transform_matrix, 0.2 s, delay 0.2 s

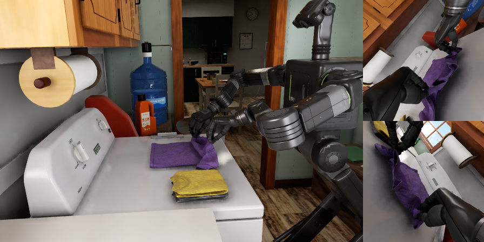R 471 -175 945, 40 0 -92, 72 61 32, 0, tips 16 39 124, 22 53 126, 3 49 124, -12 47 121, -27 49 110. L 422 15 984, 47 0 -88, -78 48 -42, 0, tips 15 -41 125, 22 -52 126, 2 -49 126, -12 -47 122, -28 -49 109. Base. Camera 593 1048 1353, -4 -96 -26, -100 5 -2
right matrix: -0.559 0.725 0.403 0.471 0.792 0.610 0.000 -0.175 -0.246 0.319 -0.915 0.945; gripper: 0.000; thumb: 0.016 0.039 0.124; index: 0.022 0.053 0.126; middle: 0.003 0.049 0.124; ring: -0.012 0.047 0.121; little: -0.027 0.049 0.110
left matrix: -0.420 -0.775 0.472 0.422 -0.880 0.476 -0.001 0.015 -0.224 -0.416 -0.881 0.984; gripper: 0.000; thumb: 0.015 -0.041 0.125; index: 0.022 -0.052 0.126; middle: 0.002 -0.049 0.126; ring: -0.012 -0.047 0.122; little: -0.028 -0.049 0.109
base: 0.000 0.000 0.000

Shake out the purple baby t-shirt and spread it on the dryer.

right matrix: -0.564 0.717 0.410 0.470 0.787 0.616 0.005 -0.176 -0.249 0.326 -0.912 0.944; thumb: 0.020 0.075 0.105; index: 0.019 0.030 0.116; middle: 0.005 0.041 0.120
left matrix: -0.412 -0.780 0.471 0.419 -0.883 0.469 0.004 0.013 -0.225 -0.415 -0.882 0.980; thumb: 0.020 -0.078 0.104; index: 0.019 -0.029 0.115; middle: 0.005 -0.038 0.119
